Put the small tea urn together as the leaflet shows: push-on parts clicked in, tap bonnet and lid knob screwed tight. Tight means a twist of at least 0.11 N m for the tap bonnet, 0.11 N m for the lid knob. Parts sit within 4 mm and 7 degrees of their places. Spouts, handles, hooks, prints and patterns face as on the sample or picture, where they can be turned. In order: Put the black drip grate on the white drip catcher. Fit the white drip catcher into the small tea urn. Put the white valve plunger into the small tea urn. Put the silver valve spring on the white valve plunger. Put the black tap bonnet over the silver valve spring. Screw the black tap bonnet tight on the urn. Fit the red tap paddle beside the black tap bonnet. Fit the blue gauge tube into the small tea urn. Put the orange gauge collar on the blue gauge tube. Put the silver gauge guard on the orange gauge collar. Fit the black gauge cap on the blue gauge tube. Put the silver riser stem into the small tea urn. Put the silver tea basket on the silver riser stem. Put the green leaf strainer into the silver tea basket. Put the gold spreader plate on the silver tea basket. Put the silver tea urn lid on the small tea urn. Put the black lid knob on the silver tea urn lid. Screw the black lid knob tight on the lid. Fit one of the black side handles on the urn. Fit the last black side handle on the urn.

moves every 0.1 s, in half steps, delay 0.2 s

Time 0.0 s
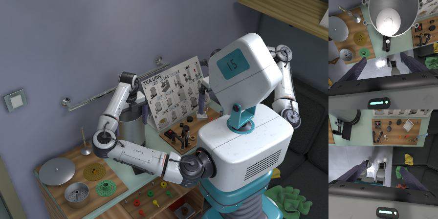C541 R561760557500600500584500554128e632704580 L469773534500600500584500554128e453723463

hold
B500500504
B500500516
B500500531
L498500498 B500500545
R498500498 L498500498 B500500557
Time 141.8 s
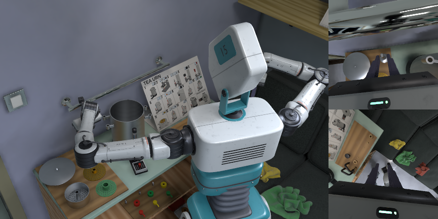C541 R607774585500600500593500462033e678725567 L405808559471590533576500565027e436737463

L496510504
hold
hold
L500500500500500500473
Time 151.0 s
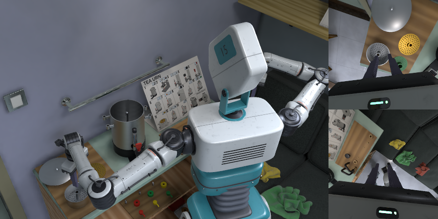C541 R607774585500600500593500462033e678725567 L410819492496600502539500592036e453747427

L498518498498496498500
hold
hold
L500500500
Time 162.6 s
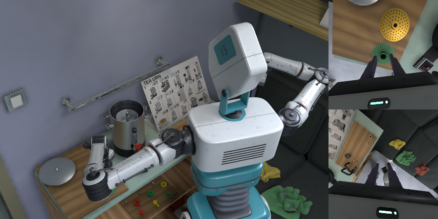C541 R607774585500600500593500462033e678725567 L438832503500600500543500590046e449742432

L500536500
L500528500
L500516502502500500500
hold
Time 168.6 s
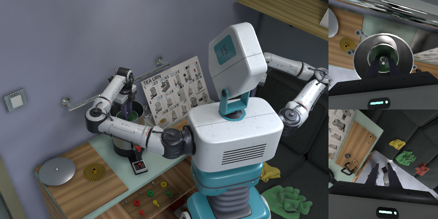C541 R607774585500600500593500462033e678725567 L460796574500600500547500588030e439731502

L500510500e500502500
hold
hold
hold
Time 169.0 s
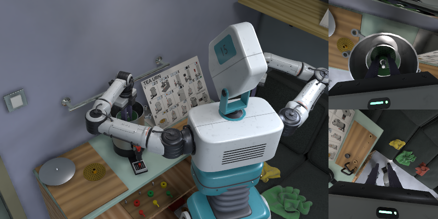C541 R607774585500600500593500462033e678725567 L460800574500600500547500588038e439733502

hold
L500484500
L500464500
L500440500
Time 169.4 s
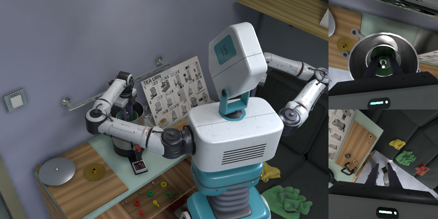C541 R607774585500600500593500462033e678725567 L460800574500600500547500588040e439733502

L500424500
L500414500
L495414495500502500500
L477424473500504500500
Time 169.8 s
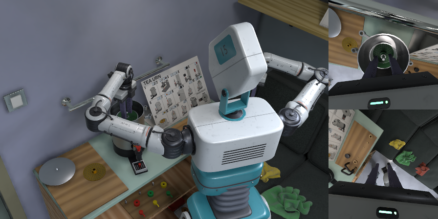C541 R607774585500600500593500462033e678725567 L460786574500600500547500588040e439729502

L456440446500506500500
L438470424498506500500
L428496413498506500500
L424516409
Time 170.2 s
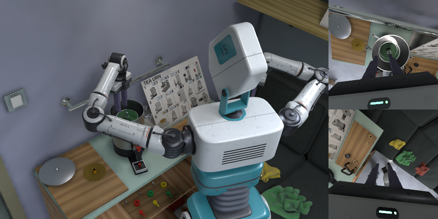C541 R607774585500600500593500462033e678725567 L453771566500600501550499587040e438725498

L426528411500504500500
L429546415500506500500
L435562422498506502500
L443578433498506502500
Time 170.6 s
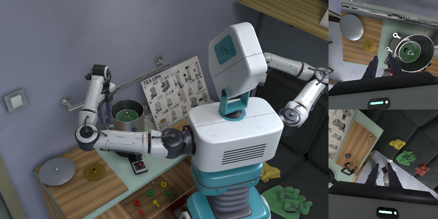C541 R607774585500600500593500462033e678725567 L437775547500600501553499585040e435730477

L452592444500506500500
L463604455500506500500
L472612466
L481616476500504502500
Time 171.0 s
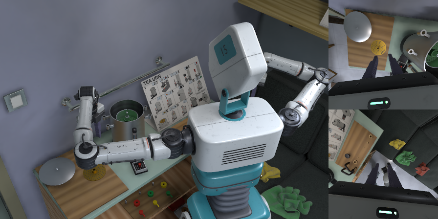C541 R607774585500600500593500462033e678725567 L425793533501600500557500582040e436735460

L486616482500506500500
L491612489
L495602495500502502500
L498574498502502502500
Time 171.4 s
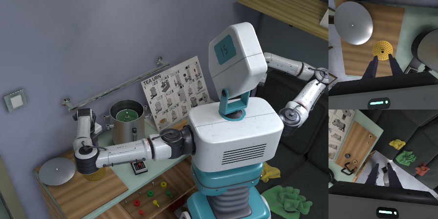C541 R607774585500600500593500462033e678725567 L421819528501600499560500580040e437736456

L500546500502502500500
L500520500
hold
hold
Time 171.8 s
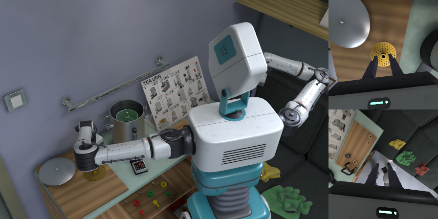C541 R607774585500600500593500462033e678725567 L420834527500600500561500579040e436737459

hold
L500500500
hold
hold
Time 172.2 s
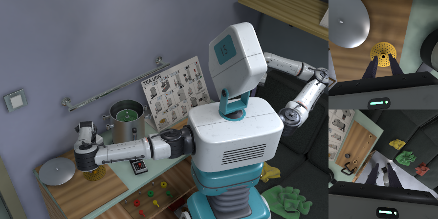C541 R607774585500600500593500462033e678725567 L420834527500600500561500579040e436737460

L500512500
L500524502
L500526502
L500522500
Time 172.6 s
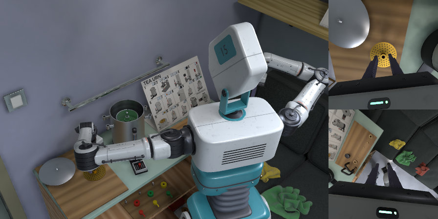C541 R607774585500600500593500462033e678725567 L420836527500600500561500579040e436738460

hold
L500504500
hold
L500500500500500500471
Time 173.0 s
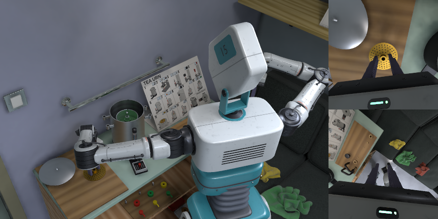C541 R607774585500600500593500462033e678725567 L420839527500600500561500579040e436738462

hold
hold
hold
hold
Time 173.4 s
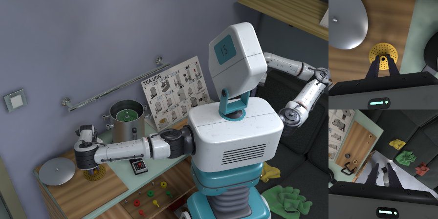C541 R607774585500600500593500462033e678725567 L420839527500600500561500579024e436738462

hold
hold
hold
L500482500
